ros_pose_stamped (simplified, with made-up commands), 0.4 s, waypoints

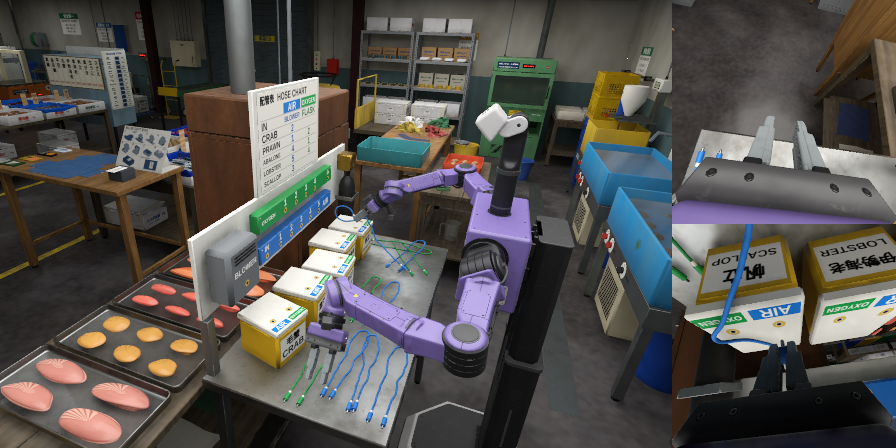R 595 -290 197, 70 1 -72, -1 100 0, 12. L 405 570 159, 0 64 -77, 100 0 0, 28. Base. Camera 104 1255 929, 32 -84 -43, -93 -37 3
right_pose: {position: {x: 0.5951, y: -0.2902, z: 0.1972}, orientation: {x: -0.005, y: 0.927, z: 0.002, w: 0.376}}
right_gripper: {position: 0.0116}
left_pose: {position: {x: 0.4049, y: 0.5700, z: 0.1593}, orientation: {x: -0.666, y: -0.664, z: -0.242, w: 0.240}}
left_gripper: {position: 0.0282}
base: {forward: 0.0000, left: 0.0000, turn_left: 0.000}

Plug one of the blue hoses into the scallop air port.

right_pose: {position: {x: 0.4847, y: -0.2286, z: 0.1707}, orientation: {x: 0.144, y: 0.968, z: 0.020, w: 0.205}}
right_gripper: {position: 0.0002}
left_pose: {position: {x: 0.4050, y: 0.5698, z: 0.1591}, orientation: {x: -0.666, y: -0.664, z: -0.242, w: 0.240}}
base: {forward: 0.0001, left: 0.0000, turn_left: 0.000}
